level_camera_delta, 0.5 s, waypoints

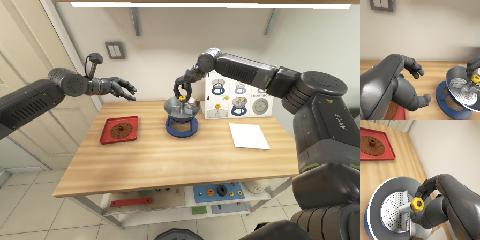R 16 357 547, -1 100 0, -76 -1 65, 32, tips 15 23 124, 24 70 125, 6 70 125, -10 40 63, -21 39 59. L -199 308 491, 69 71 18, 25 0 -97, 44, tips 15 -17 124, 24 -76 125, 7 -76 125, -10 -40 66, -22 -39 60. Base. Head -20 41. Camera 551, 1 68 73, 100 -1 0

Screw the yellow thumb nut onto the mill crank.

R499499500502394501492t500504500i500495500m500496500r500500503l500500500 L500500500500500500499t500500500i500500500m500500500r500500500l500500500 B500500500
